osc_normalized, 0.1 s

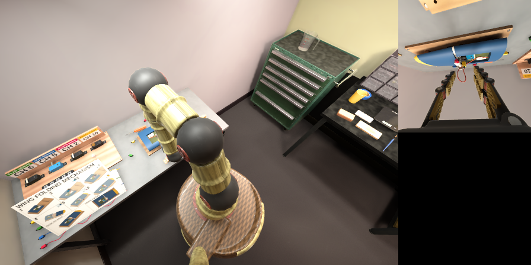R 517 -158 141, 74 -36 -57, 44 90 1, 50. Base. Camera 17 137 1042, 31 -43 -85, -80 -59 0

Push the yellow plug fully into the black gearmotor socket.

[-0.002, 0.002, 0.001, 0.005, 0.007, -0.003, 0.21, 0.000, 0.000, 0.000]
